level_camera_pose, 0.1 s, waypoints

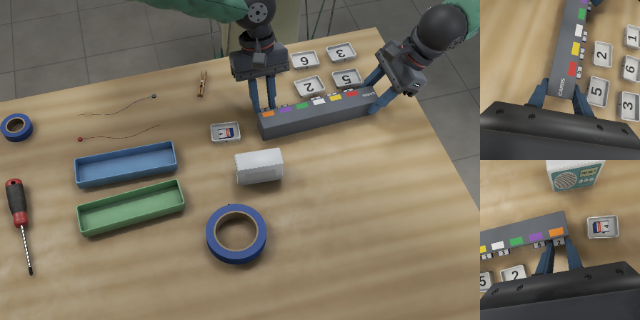R 41 919 738, 11 90 -41, -96 0 -27, 23. L 264 931 760, -55 82 -16, -28 0 96, 44. Camera 1779, -1 84 55, 100 1 0
R510730435511590459404500473023 L566733440445582484472500596044

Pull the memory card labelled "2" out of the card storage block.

R509730439512591460404500472000 L566733440445582483471500596034
